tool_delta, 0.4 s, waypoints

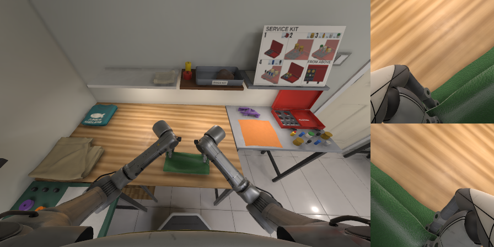R 115 700 337, -5 87 -50, 2 50 87, 1, tips 16 35 136, 26 52 135, 3 53 134, -11 51 131. L -89 699 365, -4 87 -50, -13 -50 -86, 0, tips 16 -37 135, 26 -53 135, 3 -53 134, -11 -51 131. Base. Head 0 48. Camera 737, 0 75 67, 100 0 0

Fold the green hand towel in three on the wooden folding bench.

R497511497499500501499t507550473i491476487m502490494r500501500 L498491498501500500500t507453474i491526486m502510494r500499500 B500500500
